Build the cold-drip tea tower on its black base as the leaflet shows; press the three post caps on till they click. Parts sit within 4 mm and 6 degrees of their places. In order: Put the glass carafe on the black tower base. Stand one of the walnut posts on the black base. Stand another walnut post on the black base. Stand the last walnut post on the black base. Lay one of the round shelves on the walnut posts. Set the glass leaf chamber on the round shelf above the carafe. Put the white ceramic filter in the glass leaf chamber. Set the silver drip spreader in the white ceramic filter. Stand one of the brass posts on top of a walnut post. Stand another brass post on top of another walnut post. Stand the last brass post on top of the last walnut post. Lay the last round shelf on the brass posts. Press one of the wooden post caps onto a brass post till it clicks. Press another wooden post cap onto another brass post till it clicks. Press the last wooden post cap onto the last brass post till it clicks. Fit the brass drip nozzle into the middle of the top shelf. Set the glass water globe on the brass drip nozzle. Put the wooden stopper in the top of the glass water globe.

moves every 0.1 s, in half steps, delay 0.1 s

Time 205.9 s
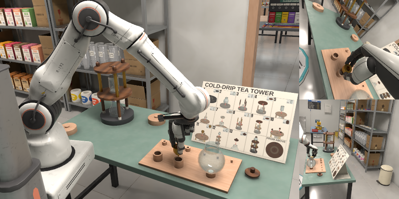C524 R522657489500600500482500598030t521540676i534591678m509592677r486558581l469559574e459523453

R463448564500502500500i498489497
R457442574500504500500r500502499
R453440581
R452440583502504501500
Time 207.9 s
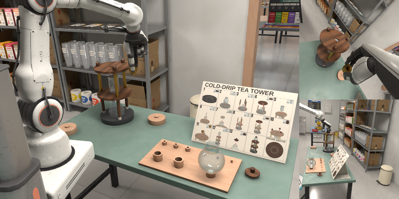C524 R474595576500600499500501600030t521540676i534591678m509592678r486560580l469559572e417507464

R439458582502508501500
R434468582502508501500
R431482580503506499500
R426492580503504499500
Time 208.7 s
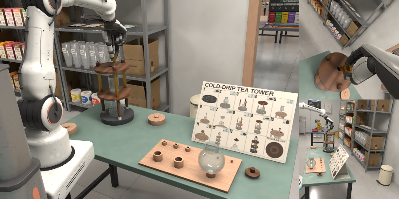C524 R445589610501600499509501600030t521540676i534591678m509592678r486560580l469559572e416511478

R488510509
hold
Rt503518495i498488496
hold
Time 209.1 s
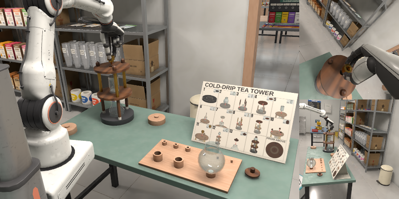C524 R443591612500600500509500600030t521540676i534591678m509592678r486560580l469559572e416511481

R501498498
hold
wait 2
R500496496
R503496495
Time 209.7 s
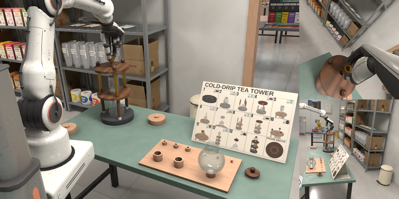C524 R443591613500600500509500600030t521540676i534591678m509592677r486560580l469559572e416511481

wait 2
R499498497
hold
R499498497
R499502495499500497500
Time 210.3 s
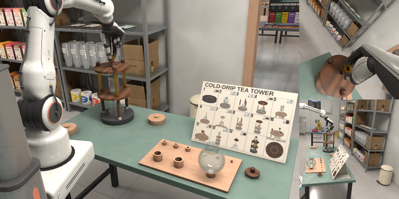C524 R443591612500600500509500600030t521540676i534591678m509592677r486560580l469559572e416511480

R499506495
R499510497
R501512498
R501514498
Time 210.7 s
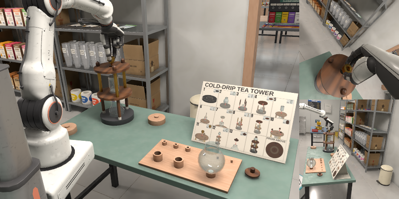C524 R443593612501600500509500600030t521540676i534591678m509592677r486560580l469559572e416511480

R499514497
R499522497
R499524497
R501520498
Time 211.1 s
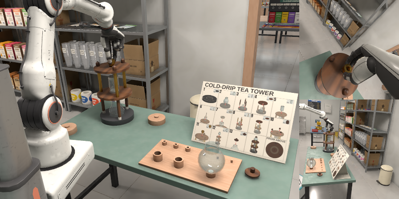C524 R443597612501600500509500600030t521540676i534591678m509592677r486560580l469559572e416512481

R501510498
hold
hold
Rt502510498i499494499m500496499
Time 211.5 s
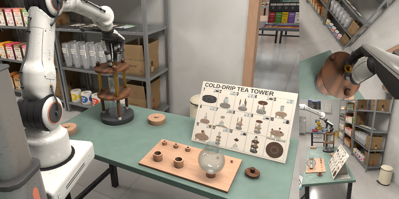C524 R443600612501600500509500600030t521540676i534591678m509592677r486560580l469559572e416512482

R501500498t500501500i500499500m500499500
Rt500499500i500501500m500501500
Rt500499500i500501500m500502500
Rt500499500i500502500m500503500
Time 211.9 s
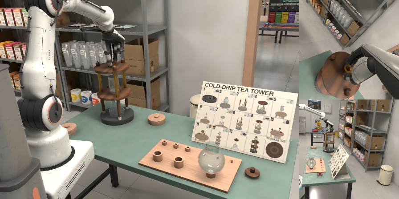C524 R443600612501600500509500600033t521538677i534592678m509593678r486560580l469559572e416512482

Rt500498500i500503500m500503500
Rt500492500i500509500m500507500r500498503l500499502
R499498497t500492500i500510500m500509500r500497509l500499505
Rr500499507l500498505
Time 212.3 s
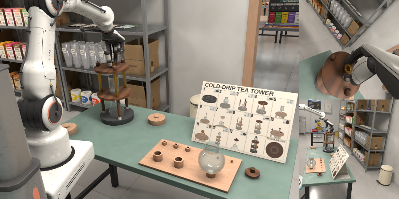C524 R443601612501600500509500600045t521533677i534599678m509599678r486559582l469559574e416512482

Rr500499504l501497508
Rr500500503l501498506
Rl501500502
Rr500500503l501500502
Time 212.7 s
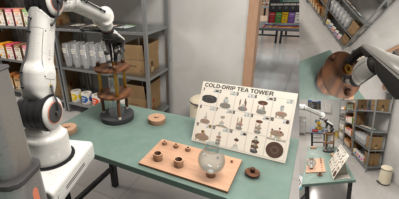C524 R443601612501600500509500600053t521529677i534604678m509604678r486558589l469556582e416512482

Rr500500503
Rr500500503
Rr500500502l500500501
hold
R500488496t500495500i500505500m500505500
R500470496t500491500i500509500m500509500
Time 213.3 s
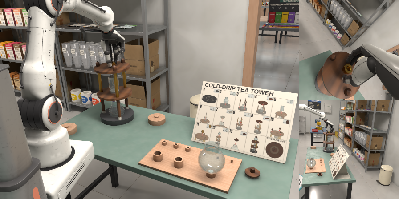C524 R443601612501600500509500600054t521529677i534604678m509604678r486558593l470556584e416512482

R503456495
R509454489
R523462472
R543476446
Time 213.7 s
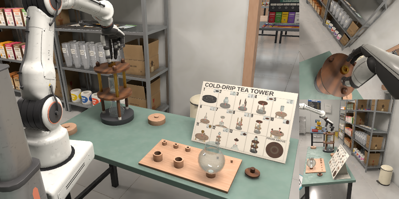C524 R444593611501600500509500600071t521521677i534612678m509613678r486558593l470556584e416511480

R559486426
R567494416
R571500414
R572506412
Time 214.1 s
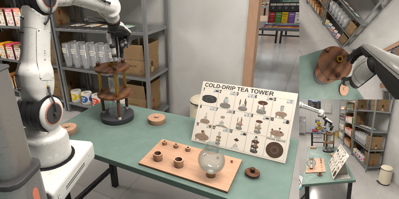C524 R455590597501600501509499600071t521520677i534612678m509613678r486558593l470556584e415508470

R570510411
R570514411
R570516411
R568520410
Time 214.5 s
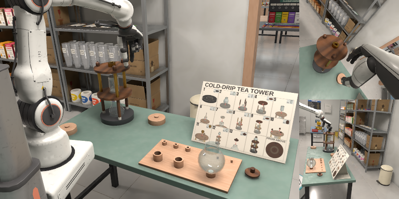C524 R470592578501600501509499600071t521520677i534612678m509613678r486558593l470556584e414507461

R568524410
R567526412
R567528412
R567532412
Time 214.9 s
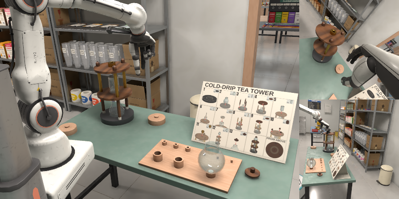C524 R485596559500600501509499600071t521520677i534612678m509613678r486558593l470556584e413506457

R564536412
R564538412
R563538414
R562540413
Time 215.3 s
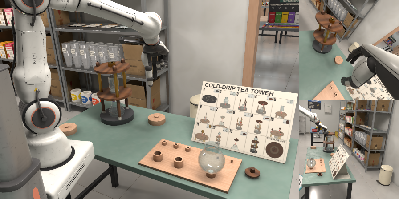C524 R499604540500600501509499600071t521520677i534612678m509613678r486558593l470556584e417507457

R561542415
R563542414
R563540414
R562540416
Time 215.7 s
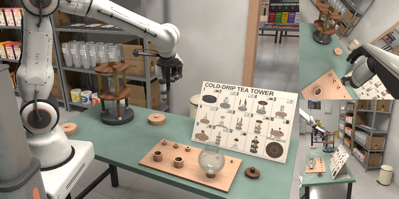C524 R513612522500600501509499600071t521520677i534612678m509613678r486558593l470556584e425508457

R564540417
R564540417
R563538419
R564538417
